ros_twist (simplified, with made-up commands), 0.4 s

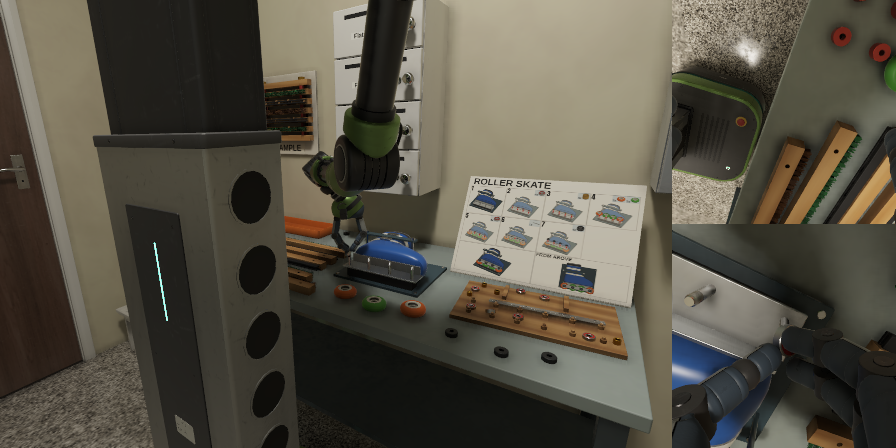R 418 88 92, 2 -2 -100, -49 87 -2, 1, tips 0 -10 146, 12 7 145, -12 8 147. L 219 503 165, 0 0 -100, 97 24 0, 126, tips 0 75 145, 12 -74 147, -12 -74 147. Base. Camera -413 -450 426, 79 55 -26, 57 -82 -3

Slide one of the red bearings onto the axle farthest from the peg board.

right_twist: {linear: {x: -0.004, y: -0.005, z: 0.002}, angular: {x: 0.00, y: 0.03, z: 0.00}}
right_gripper: {position: 0.065}
right_thumb: {thumb_x: 0.000, thumb_y: -0.080, thumb_z: -0.004}
right_index: {index_x: 0.000, index_y: 0.103, index_z: 0.006}
right_middle: {middle_x: 0.000, middle_y: 0.058, middle_z: -0.041}
left_twist: {linear: {x: 0.000, y: 0.000, z: 0.000}, angular: {x: 0.00, y: 0.00, z: 0.00}}
left_gripper: {position: 0.126}
left_thumb: {thumb_x: 0.000, thumb_y: 0.000, thumb_z: 0.000}
left_index: {index_x: 0.000, index_y: 0.000, index_z: 0.000}
left_middle: {middle_x: 0.000, middle_y: 0.000, middle_z: 0.000}
cmd_vel: {linear: {x: -0.001, y: 0.001}, angular: {z: 0.002}}
